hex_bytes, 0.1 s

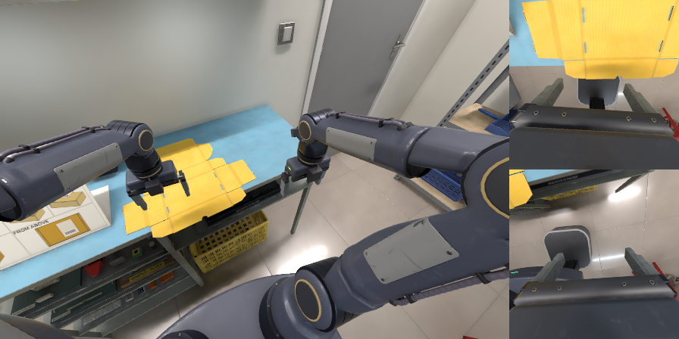R 142 489 365, 0 100 0, 92 0 39, 110. L -258 484 318, 0 100 0, 92 0 39, 110. Base. Head -23 48. Camera 617, 0 75 66, 100 0 0

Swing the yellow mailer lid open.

7FF7F87FD8008008000007FF7F8800800800800000849705814800800
